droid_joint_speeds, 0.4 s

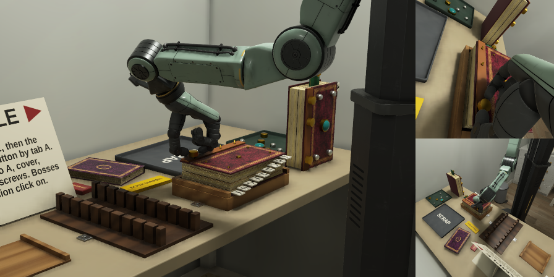R joints -54 17 72 -31 -110 120, 430 290 89, -1 0 -100, 32 -95 0, 13, tips 23 34 129, 24 78 131, 8 53 83, -13 50 74. Torso joints 825. Base. Camera -1068 545 535, 95 -18 -26, -18 -98 1

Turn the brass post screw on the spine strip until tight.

[-0.05, -0.43, 0.59, -0.22, 0.63, -1.16, 0.89, 0.000, 0.000, 0.000, 0.000, 0.000, 0.000, 0.000, -0.002, 0.008, 0.000, -0.005, 0.006, 0.000, 0.000, 0.000, 0.000]
